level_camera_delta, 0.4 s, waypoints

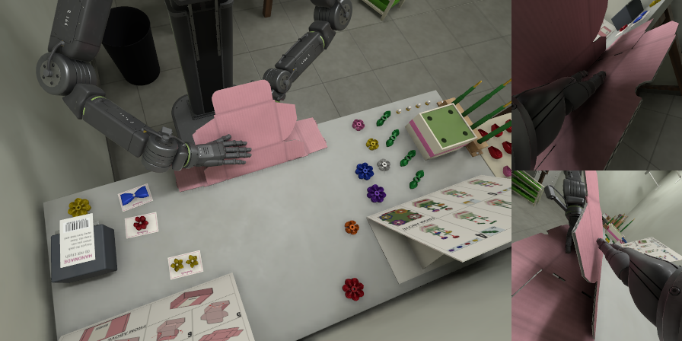R -45 752 333, 26 96 8, 92 -27 28, 24, tips 50 86 62, 23 120 82, 4 126 89, -15 122 82, -33 103 71. L 56 837 439, -17 94 -28, 19 31 93, 40, tips 58 -74 72, 29 -122 78, 5 -132 82, -19 -123 80, -42 -103 69. Base. Camera 1584, 7 93 37, 100 -7 0

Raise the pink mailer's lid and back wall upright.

R522485402502515489501t500500500i500500500m501502497l500500500 L501508501503499498509t502509508i500500499m500500500r498501499l501499499 B500500500
